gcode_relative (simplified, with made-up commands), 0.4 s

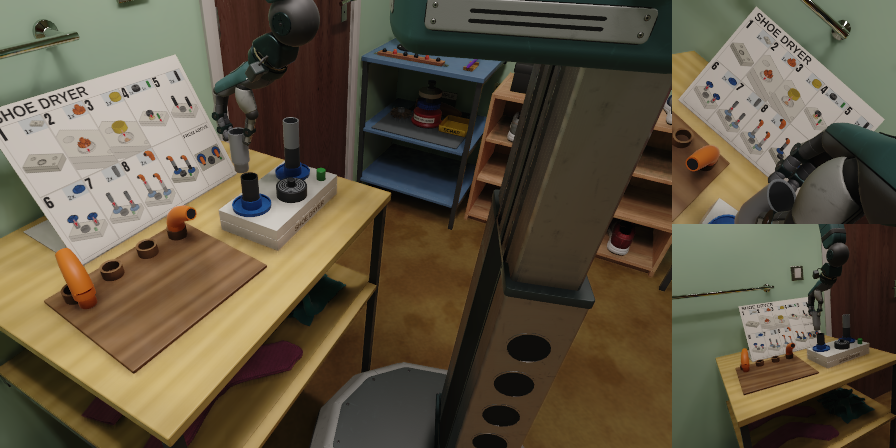R 429 -79 214, 3 6 -100, 94 -34 0, 25, tips 16 26 124, 24 65 126, 6 66 125. Base. Camera 104 637 577, 15 -79 -59, -98 -20 2

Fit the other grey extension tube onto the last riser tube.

G91 G1 X-7.0 Y-8.1 Z-7.7 A0.0 B-0.1 C-1.2 S9.6
